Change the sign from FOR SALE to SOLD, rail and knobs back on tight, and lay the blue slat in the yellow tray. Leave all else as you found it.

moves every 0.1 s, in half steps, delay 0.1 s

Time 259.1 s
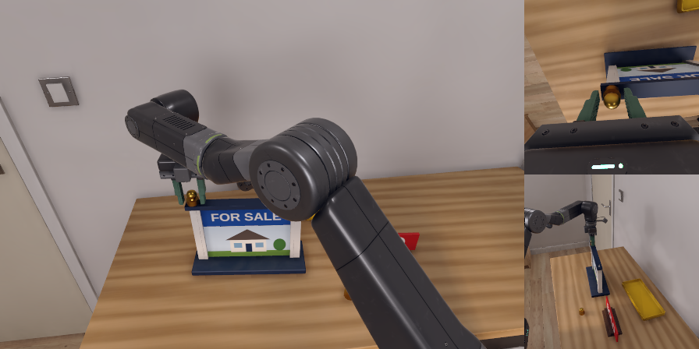C532 R454620407500600500599500489041e510552334

R504498497500612500500
R504498497499612502500
R501498498499612502500
R501498498500610500500
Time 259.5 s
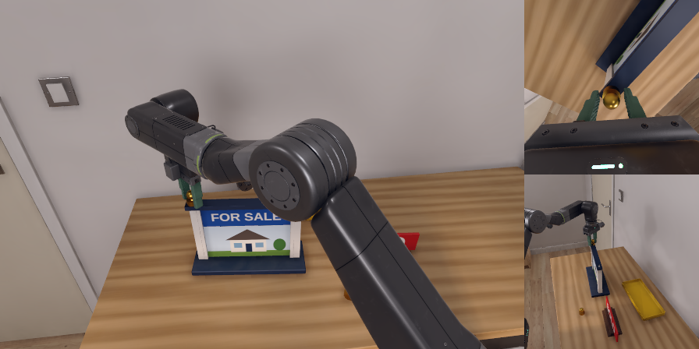C532 R454620407500600500551500414041e511552334

R501498498500610500500
R503498499500612500500
R504496497500612500500
R504498497500612500500
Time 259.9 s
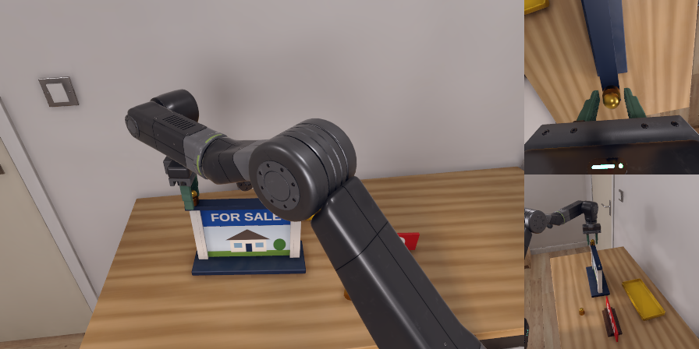C532 R454620407500600500482500402041e510552334

R501498498500612500500
R501498498500612500500
R501498498500610500500
R504498497499610502500
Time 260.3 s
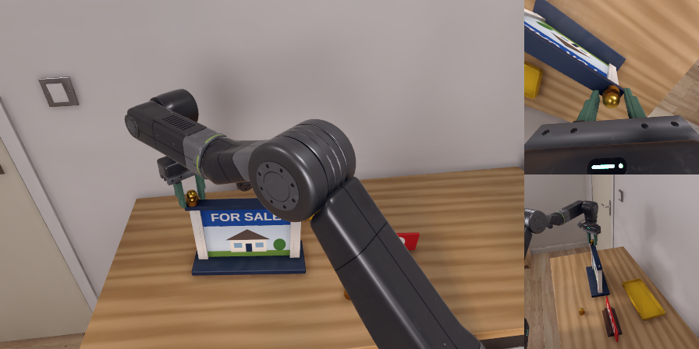C532 R454620408500600500415500447041e510553334

R504498497501612503500
R504498497500612500500
R501496498500612500500
R501498498500612500500
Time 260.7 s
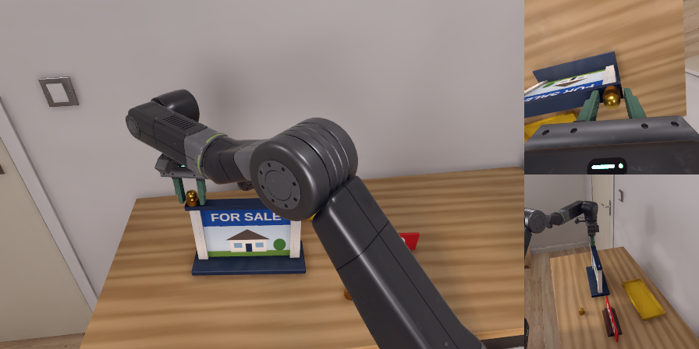C532 R454620407500600500407500536041e510552334

R503498499500610500500
R503498499500610500500
R503498499502612501500
R502498496502612501500
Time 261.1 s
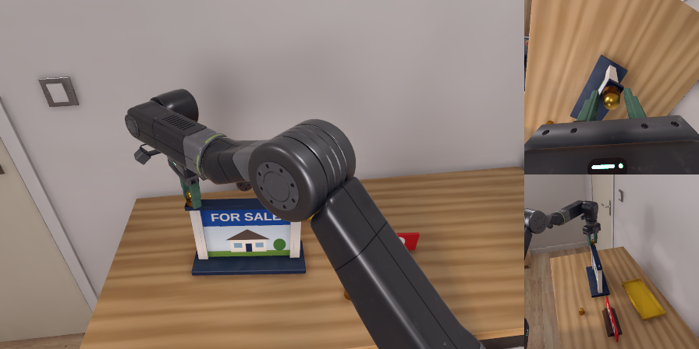C532 R454620408500600500453500588041e510553334

R502498496499612502500
R501498498499604502460
R503498499500572500500
R504496497500528500500
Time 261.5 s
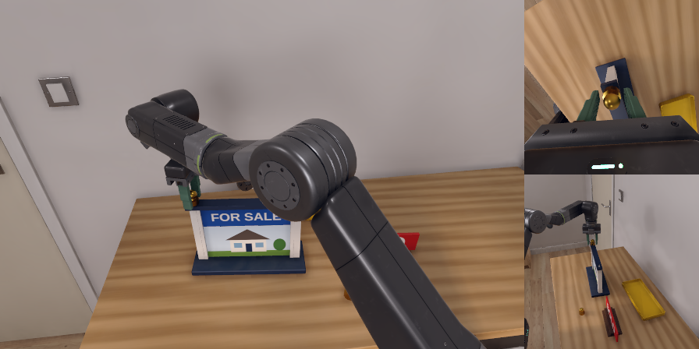C532 R454620407500600500531500595041e510552334

R502496496500466500500
R501496498500416500500
R501496498502392501500
R501496498502388501500
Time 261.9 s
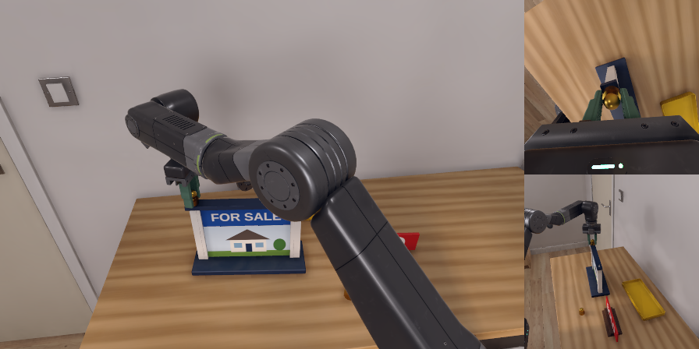C532 R454620407500600500515500599029e510552334

R503496499500388500500
R503496499500388500500
R503496499500388500500
R501496498500388500500
